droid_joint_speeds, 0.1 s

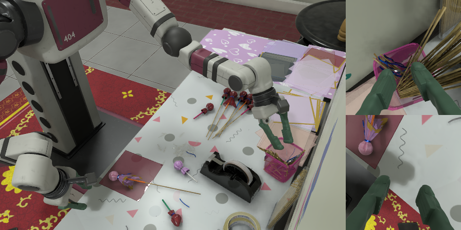R joints -12 37 129 61 -102 8, 280 -290 95, -2 38 -93, 32 -87 -36, 37. L joints 51 -2 44 12 -54 -11, 675 106 122, 57 -26 -78, -41 -91 0, 22. Torso joints 434. Camera 769 -533 813, -42 59 -69, 85 52 -7

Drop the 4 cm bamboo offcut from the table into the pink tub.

[0.00, 0.00, 0.00, 0.00, 0.00, 0.00, 0.63, 0.00, 0.00, 0.00, 0.00, 0.00, 0.00, 0.78, 0.000]
